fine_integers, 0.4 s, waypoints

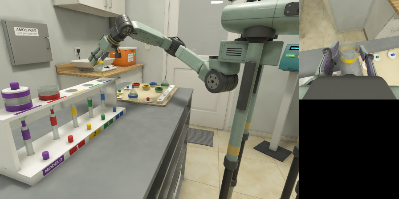R 796 250 246, 75 8 -66, 11 -99 0, 56. Base. Camera 22 837 343, 56 -77 -32, -80 -59 2
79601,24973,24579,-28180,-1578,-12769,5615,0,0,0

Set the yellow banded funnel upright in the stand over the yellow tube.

70394,36610,28444,-24774,-3869,-15999,5032,-12,-7,-1
